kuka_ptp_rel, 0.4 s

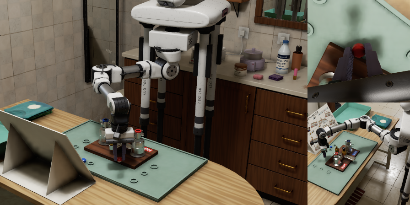R joints 43 92 -91 86 -88 89 13, 817 3 70, 1 0 -100, 51 -86 0, 21. Torso joints 607. Base. Camera 2271 661 935, -88 -31 -36, -35 94 3

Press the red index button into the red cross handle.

PTP_REL {A1 4.08, A2 5.79, A3 6.15, A4 10.12, A5 6.36, A6 5.04, A7 6.78}
GRIP(9.8)
